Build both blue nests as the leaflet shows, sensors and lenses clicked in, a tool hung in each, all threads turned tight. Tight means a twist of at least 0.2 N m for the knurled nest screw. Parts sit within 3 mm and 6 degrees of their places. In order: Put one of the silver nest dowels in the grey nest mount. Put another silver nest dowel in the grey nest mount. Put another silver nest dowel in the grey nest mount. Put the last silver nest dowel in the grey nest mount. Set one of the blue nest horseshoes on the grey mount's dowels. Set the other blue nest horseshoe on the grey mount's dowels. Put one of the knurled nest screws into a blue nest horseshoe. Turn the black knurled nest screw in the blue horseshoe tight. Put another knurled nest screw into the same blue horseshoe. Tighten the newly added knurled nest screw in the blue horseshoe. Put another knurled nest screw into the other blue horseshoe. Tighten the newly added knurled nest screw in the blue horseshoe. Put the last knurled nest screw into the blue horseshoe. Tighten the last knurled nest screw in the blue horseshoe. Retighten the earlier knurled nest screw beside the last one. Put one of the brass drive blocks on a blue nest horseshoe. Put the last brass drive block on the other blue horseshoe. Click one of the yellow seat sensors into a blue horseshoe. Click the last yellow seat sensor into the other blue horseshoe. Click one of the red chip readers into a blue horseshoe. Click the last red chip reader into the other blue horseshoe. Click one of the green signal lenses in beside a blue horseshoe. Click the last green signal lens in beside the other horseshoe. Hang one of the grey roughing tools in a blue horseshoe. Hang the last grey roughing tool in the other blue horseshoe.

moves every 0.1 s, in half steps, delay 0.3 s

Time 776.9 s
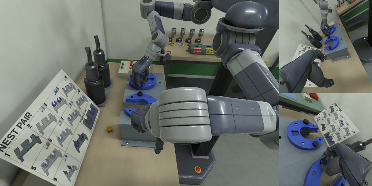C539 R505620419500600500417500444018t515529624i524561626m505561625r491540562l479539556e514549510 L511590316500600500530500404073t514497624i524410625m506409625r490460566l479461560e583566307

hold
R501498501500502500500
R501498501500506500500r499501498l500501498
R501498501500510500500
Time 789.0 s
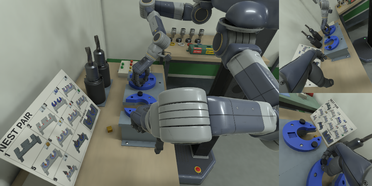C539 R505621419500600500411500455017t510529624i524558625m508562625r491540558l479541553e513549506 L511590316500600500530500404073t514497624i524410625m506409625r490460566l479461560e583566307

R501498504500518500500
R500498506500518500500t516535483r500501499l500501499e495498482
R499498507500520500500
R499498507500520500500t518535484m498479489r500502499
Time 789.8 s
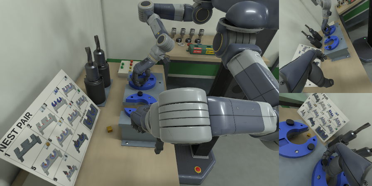C539 R505621418500600499403499477016t507530623i523558624m507563625r490542556l478542551e511551499 L511590316500600500530500404073t514497624i524410625m506409625r490460566l479461560e583566307

R501498504500516500500
R503498503500512500500
R503498503t521536483i497483493m498481490
hold
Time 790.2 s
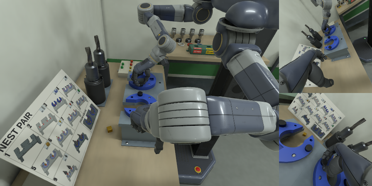C539 R505621419500600500400500492016t507530623i523559624m506562625r490543556l478542551e511554495 L510590316500600500530500404073t514497624i524410625m506409625r490460566l479461560e583566307

hold
Rt520537482i497480491m502488494
Rt514528490i498484494m502491496
Rt506510498i499494498m501497499
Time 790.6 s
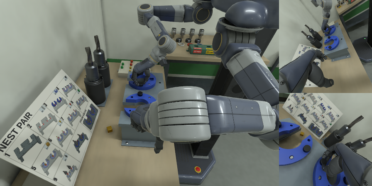C539 R505621420499600500400499495015t510530623i523561625m503557623r490543556l478542551e511554495 L510590316500600500530500404073t514497624i524410625m506409625r490460566l479461560e583566307

Rt499499500i500501500m499501500
Rt499498500i499502500m499502500
Rt500497500i499503500m499503500
Rt501497500i500504500m499504500
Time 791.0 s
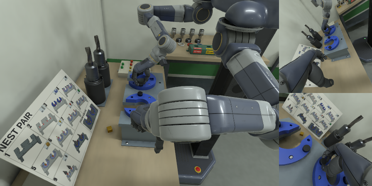C539 R505620420499600500400499496016t510529624i524562625m504558623r490543556l478542551e511554495 L510590316500600500530500404073t514497624i524410625m506409625r490460566l479461560e583566307

Rt504489500i500512500m500514501r500498504l501498503
Rt505490500i501511500m502518501l501497504
Rt504493501m503513501r500498507l500498504
Rm503504500r500500504
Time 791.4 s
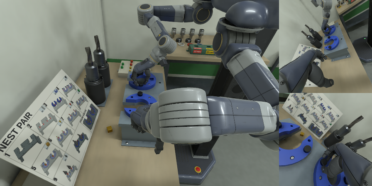C539 R505620419500600500400500496028t510523624i523568625m502565624r490543556l478542551e511554494 L511590316500600500530500404073t514497624i524410625m506409625r490460566l479461560e583566307

Rt501500500i500501500m502499500r500500502l500500502
Rt501501500r500500502
Rr500500502l501500502
Rr500500502
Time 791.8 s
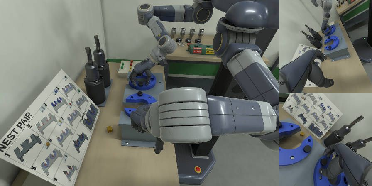C539 R505620419500600500400500496045t514517624i523576625m506576625r490541563l478540556e511554494 L511590316500600500530500404073t514497624i524410625m506409625r490460566l479461560e583566307

Rr500500502l500500502
hold
Rr500499501l500500502
R503496503t500496500i500504500m500504500 L503496503t501496500i500504500m500504500
R503486503 L503486503t501493500i500505500m500507500
R501472501e497480500 L503474506t501489500m500505499r500500499l500500499e503474494
R501446504500492500500e500464511 L506466525t500498500i500503500m500502500r500501500l500499500e510466493
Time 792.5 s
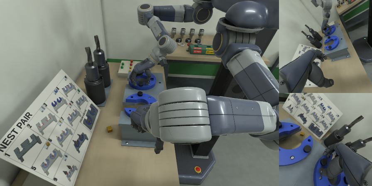C539 R505620419500600500400500496045t515517624i523577625m506577625r490540566l478540559e511554494 L511590316500600500530500404071t515496624i524410625m506410625r490460566l479461560e583566307

R504422510500484500500e503454528 L512464551500498500500t500496500i500505500m500505500r499500500l500499500e513476496
R508412524500476500500e511450555 L516476579i500505500r500500501l500500501e516500501
R509410542500468500500e521450579 L519490596500498500500t500490500i500504500r500500499l500500499e517512503
R511424563500466500500e539460604 L519498604t501476496i499511499m500510498r500500497l500500498e513516504
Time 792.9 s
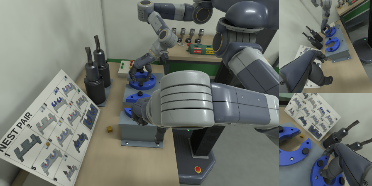C539 R505609420500600500401500490052t514514624i523580625m506580625r490540566l478540559e511547498 L511583321500600500530500405059t515489624i524416625m506416625r490460566l479460559e585561306

R514442580500466500500e556476621 L520498606500498500500t500501500i500501500m500501500r500500499l501500500e509514503
R516462593500468500500e576494632 L520498603501496501500m500498500r500500501l500500501e494524506
R520480600501472499500e594508633 L520500603m500495501
R520492603500474497500e615520622 L520500603i500498500
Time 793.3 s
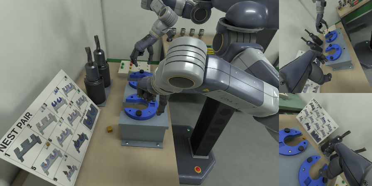C539 R507592433499600500406499466052t514513624i523580625m506580625r490540566l478540559e519538520 L515582343500600499531499405033t516473623i523425625m506425624r490460564l479460558e588563307

R517498603499474499500e635528611 L520498603500498500500
R517500603500474500500 L519498602
R519500604500476500500 L519500602503498500500
R519500604500476500500 L519500602503496500500
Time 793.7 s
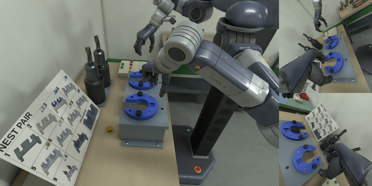C539 R511590455500600500415500447052t514513624i523580625m506580625r490540566l478540559e544541548 L519582366500600499533499406052t515486624i524420625m506420625r490460566l478461560e584565307

R517500603500474500500 L519498602e432468498
R517500603503474500500 L519498602e417458503
R517500603503474500500 L519500602501498501500e405450514
R517500603501474499500 L519500602
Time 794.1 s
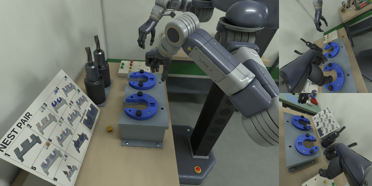C539 R514590478500600499427499432052t514513624i523580625m506580625r490540566l478540559e577551560 L523582389500600500535500406052t515487624i524420625m506420625r490460566l478461560e571560307

R517500603500474500500 L519498602501496501500
R519500602500474500500 L519500602
R519500602503474500500e528508494 L519498602e383434578
R517500594503476500500e516498498 L517498600500498500500e390434594
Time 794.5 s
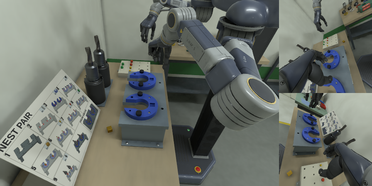C539 R518590501500600499441499419052t514513624i523580625m506580625r490540566l478540559e596560558 L526582412500600500536500407052t515487624i524420625m506420625r490460566l478461560e547548313

R516500585501478499500e503496500 L517498600500496500500e402444611
R512500559501484499500 L519498602e416452622
R508500535503490500500 L517498594501498501500
R505498515 L511498555
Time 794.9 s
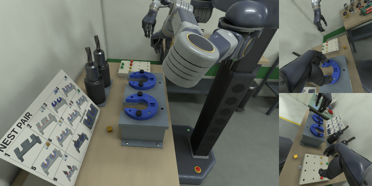C539 R521590522499600499457498410052t514513624i523580625m506580625r490540566l478540559e602562557 L530582435500600499538499407052t515487624i524420625m506420625r490460566l478461560e522534334

L505498515
R503496494501500499500
hold
L501500496
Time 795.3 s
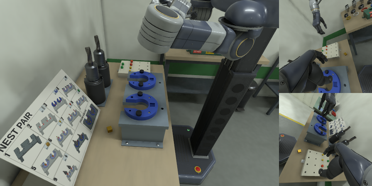C539 R522590527500600499461499408052t514513624i523580625m506580625r490540566l478540559e602562557 L532582449500600499538499408052t515487624i524420625m506420625r490460566l478461560e513529350

hold
L506500523500498500500
L511498563
L517500592500498500500e472482612
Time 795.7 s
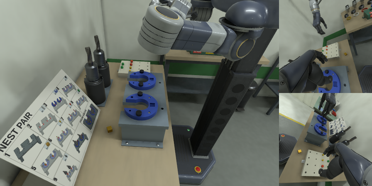C539 R522590527500600500461500408052t514513624i523580625m506580625r490540566l478540559e601561557 L532582448500600500538500408052t515487624i524420625m506420625r490460566l478461560e513530350

L520504600e482484619
L520512600501498501500e491496616
L519522596501496501500e496508610
L519538587e502520602
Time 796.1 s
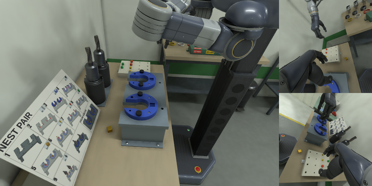C539 R522590527500600500461500408052t514513624i523580625m506580625r490540566l478540559e601561557 L534582463500600499540499408052t515487624i524420625m506420625r490460566l478461560e509527365

L517556577503498500500e506532589
L515572565503496500500e508542578
L511584549e507550559
L508594532501498501500e505558544
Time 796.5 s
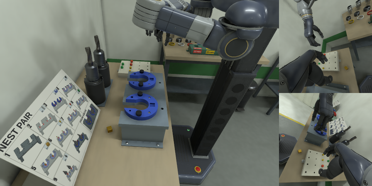C539 R522590527500600500461500408052t514513624i523580625m506580625r490540566l478540559e601561557 L538591486500600499542499409052t515487624i524420625m506420625r490460566l478461560e508530395

L505600518501498501500e505560532
L503602508501496501500e503562523
Re497502500 L503604500e505564515
L501604496e506564508
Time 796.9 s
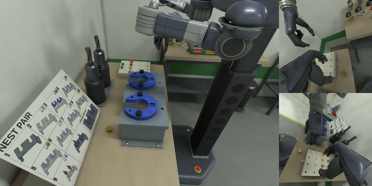C539 R522590527500600500461500408052t514513624i523580625m506580625r490540566l478540559e601561557 L540611495500600499544500410052t515487624i524420625m506420625r490460566l478461560e510542406

L501602496501498499500e512566511
L503598497e514564511
L501590499501498501500e516560510
L501570499501498501500e514548505
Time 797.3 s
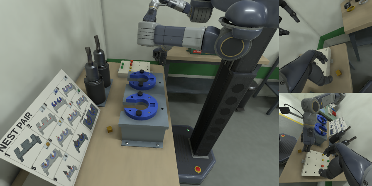C539 R522590527500600500461500408052t514513624i523580625m506580625r490540566l478540559e601562557 L540635495500600500545500411052t515487624i524420625m506420625r490460566l478461560e511556409

L503546497e511532505
L501524496
L500508497
hold
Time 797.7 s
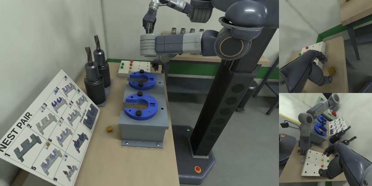C539 R522590527500600500461500408052t514513624i523580625m506580625r490540566l478540559e601562557 L540650496500600500546500411052t515487624i524420625m506420625r490460566l478461560e514565411

hold
hold
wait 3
L503500497
hold
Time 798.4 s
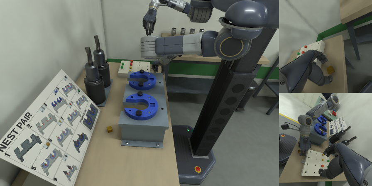C539 R522590527500600500461500408052t514513624i523580625m506580625r490540566l478540559e601562557 L540652495500600500546500411052t515487624i524420625m506420625r490460566l478461560e514567411

R501498493
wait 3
L500508497t500494500i500505500m500505500
L500518497
L500522497t500494500i500505500m500505500
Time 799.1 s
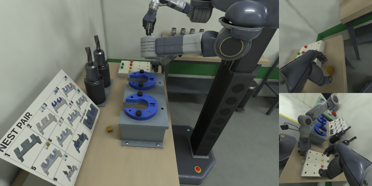C539 R522590526500600500461500408052t514513624i523580625m506580625r490540566l478540559e601562557 L540652495500600500546500411052t515487624i524420625m506420625r490460566l478461560e514568410

L500518497t500496500i500505500m500505500
L503510497t500496500i500505500m500505500
Lt500496500i500505500m500505500
Lt500496500i500505500m500505500
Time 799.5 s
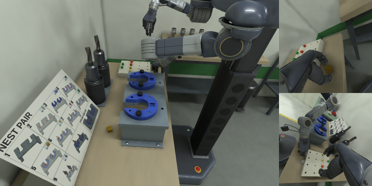C539 R522590526500600500461500408052t514513624i523580625m506580625r490540566l478540559e601562557 L540656495500600500546500411041t515481624i524425625m506425625r490460566l478461560e515571410

Lt500496500i500505500m500505500
Lt500496500i500505500m500505500
Lt499495500i500505500m500505500
Lt499495500i500505500m500505500
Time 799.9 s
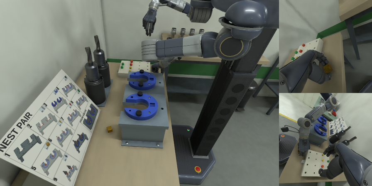C539 R522590526500600500461500408052t514513624i523580625m506580625r490540566l478540559e601562557 L540657495500600500546500411030t515476625i524432625m506431625r490460566l478461560e515571410

L501500499t500495500i500505500m500505500
Lt501492498i500504499m500503499
Lt502477492i498510496m499509495r500500498l501500498
Lt504464484i497516493m499515492r500500497
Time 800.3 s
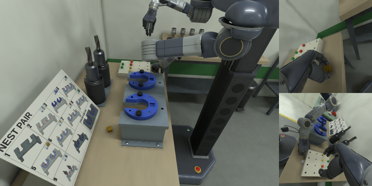C539 R522590526500600500461500408052t514513624i523580625m506580625r490540566l478540559e601562557 L540657495500600500546500411022t515473625i524436626m506436626r490460566l478461560e515571410

Lt505462482i497518492m499517491l501500497
Li497520492m499519491r500500497
Lr500500497l501500498
Lt504464483r500500497l500500498
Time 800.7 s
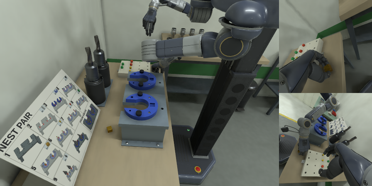C539 R522590526500600500461500408052t514513624i523580625m506580625r490540566l478540559e601562557 L540657495500600500546500411018t515470624i523437625m506437625r490460564l479460557e516571410

Lr500500497l500500498
L500498497
L500498497500498500500i499521492m502517492r500499497l500499498
hold
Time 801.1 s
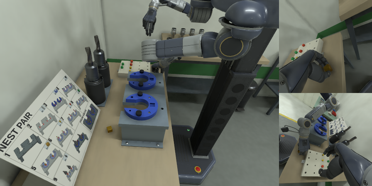C539 R522590526500600500461500408052t514513624i523580625m506580625r490540566l478540559e601562557 L540657495500600500546500411018t516470624i522437625m503438625r490460560l479460555e516571410

hold
Lm499518491r500499499l500499498
hold
L503492497
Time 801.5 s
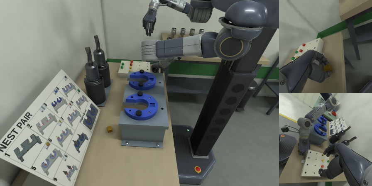C539 R522590526500600500461500408052t514513624i523580625m506580625r490540566l478540559e601562557 L540657495500600500547500412018t516470624i524437625m507437625r490459558l479459553e515571410

L503478497r499499499e494482503
L500456497500504500500e489466500
L500430497500508500500e483450495
L500410494500512500500e477436483
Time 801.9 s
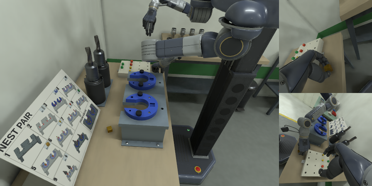C539 R522590526500600500461500408052t514513624i523580625m506580625r490540566l478540559e601562557 L540655495500600500547500412018t516470624i524438625m508437625r490459557l478459551e515569410

L500400486500516500500e477424478
L494398475500518500500e475418462
Re497502500 L491402461500520500500e478420448
L485414444500520500500e482426432
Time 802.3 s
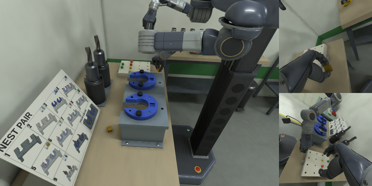C539 R522590526500600500461500408052t514513624i523580625m506580625r490540566l478540559e601562557 L539637494500600500539500408018t516470624i524438625m508437625r490458556l478459551e510556407

L479428430500520500500e484428413
L474446414499522499500e493436401
L473464404499522499500e501444392
L471480400500518500500e511452391
